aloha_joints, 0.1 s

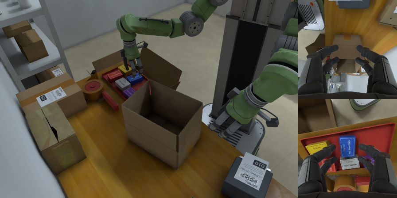R joints 36 -21 50 78 52 -137 -51, 371 -407 820, 0 0 -100, 40 92 0, 56, tips 19 -36 147, 18 36 147, -18 36 146, -18 -36 146. L joints 7 18 47 53 103 -164 -97, 587 153 990, 1 -42 -91, 100 3 0, 44, tips 19 30 147, 18 -30 146, -18 -30 147, -18 31 146. Torso joints 715. Base. Camera 1056 298 1536, -54 -49 -69, -62 78 -7
[0.124, 0.321, 0.818, 0.931, 1.799, -2.865, -1.698, 0.35, 0.019, 0.030, 0.147, 0.018, -0.030, 0.146, -0.018, -0.030, 0.147, -0.018, 0.031, 0.146, 0.628, -0.361, 0.869, 1.370, 0.904, -2.387, -0.885, 0.44, 0.019, -0.036, 0.147, 0.018, 0.036, 0.147, -0.018, 0.036, 0.146, -0.018, -0.036, 0.146, 0.715, 0.000, 0.000, 0.000]

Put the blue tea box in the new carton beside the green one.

[0.124, 0.322, 0.818, 0.930, 1.799, -2.865, -1.698, 0.35, 0.019, 0.030, 0.147, 0.018, -0.030, 0.146, -0.018, -0.030, 0.147, -0.018, 0.031, 0.146, 0.626, -0.347, 0.844, 1.363, 0.885, -2.363, -0.901, 0.45, 0.019, -0.036, 0.147, 0.018, 0.036, 0.147, -0.018, 0.036, 0.146, -0.018, -0.036, 0.146, 0.715, 0.000, 0.000, 0.000]
